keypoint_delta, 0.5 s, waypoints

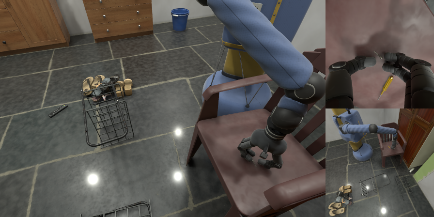R 360 656 350, 0 100 0, -77 0 64, 15, tips 0 -20 158, 15 19 159, -15 18 159. Camera 1090, -2 71 71, 100 2 0

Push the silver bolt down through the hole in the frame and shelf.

R500514499497500504504500498t500502501i500499501m500500501
